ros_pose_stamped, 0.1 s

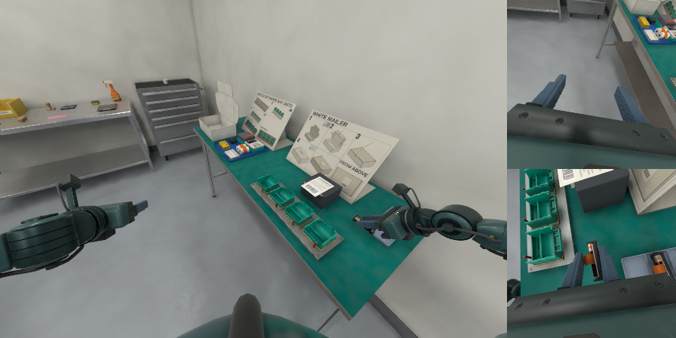R 445 -371 87, 57 32 -76, 49 -87 0, 27. L 433 335 192, 80 16 -58, 19 -98 -1, 83. Base. Camera 117 -3 546, 81 -2 -59, -3 -100 0
right_pose: {position: {x: 0.4452, y: -0.3707, z: 0.0872}, orientation: {x: -0.907, y: -0.235, z: -0.338, w: 0.089}}
right_gripper: {position: 0.0267}
left_pose: {position: {x: 0.4334, y: 0.3351, z: 0.1921}, orientation: {x: -0.884, y: -0.082, z: -0.458, w: 0.049}}
left_gripper: {position: 0.0830}
base: {forward: 0.0000, left: 0.0000, turn_left: 0.000}

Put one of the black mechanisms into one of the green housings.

right_pose: {position: {x: 0.4417, y: -0.3186, z: 0.0872}, orientation: {x: -0.907, y: -0.235, z: -0.338, w: 0.089}}
right_gripper: {position: 0.0147}
left_pose: {position: {x: 0.4334, y: 0.3351, z: 0.1922}, orientation: {x: -0.884, y: -0.082, z: -0.458, w: 0.048}}
base: {forward: 0.0000, left: 0.0001, turn_left: 0.000}
